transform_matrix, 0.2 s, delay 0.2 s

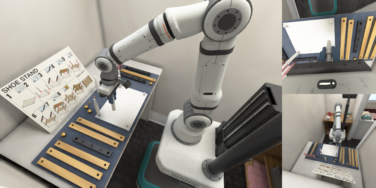R 453 63 1052, 1 0 -100, 2 100 0, 18. Base. Camera 198 428 1572, 20 -64 -74, -93 -35 6
matrix: -1.000 0.016 0.007 0.453 0.016 1.000 -0.003 0.063 -0.007 -0.003 -1.000 1.052; gripper: 0.018
base: 0.000 0.000 0.000

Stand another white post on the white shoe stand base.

matrix: -1.000 0.016 0.002 0.376 0.016 1.000 -0.002 0.079 -0.002 -0.002 -1.000 1.027; gripper: 0.010
